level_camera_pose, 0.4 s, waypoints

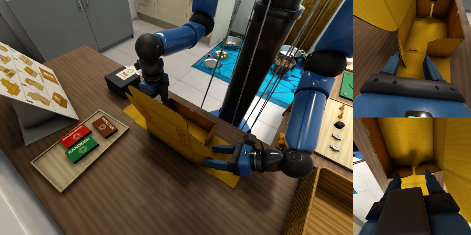R -60 466 433, 5 100 -4, -60 0 -80, 64. L 132 512 248, -80 50 32, 48 23 85, 61. Base. Camera 1308, 2 78 63, 100 -2 0
R485616358505600496440500420064 L533628312420550532548523585061 B500500500

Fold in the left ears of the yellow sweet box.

R485618358506600496440500420065 L533628323420550532548522585060
